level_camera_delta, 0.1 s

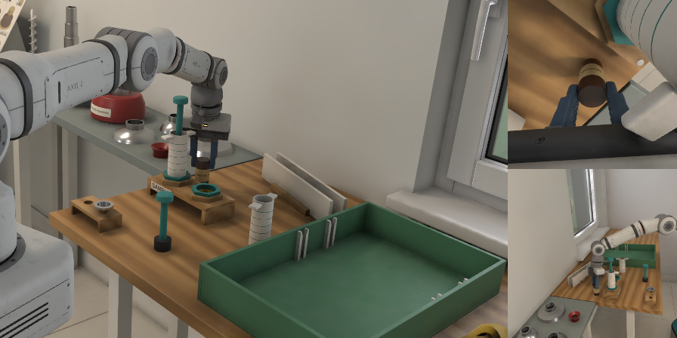R -66 576 1525, 0 99 15, -100 -1 7, 32. Camera 639, 3 36 93, 100 -9 0

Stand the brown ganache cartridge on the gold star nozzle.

R500494500500500500497
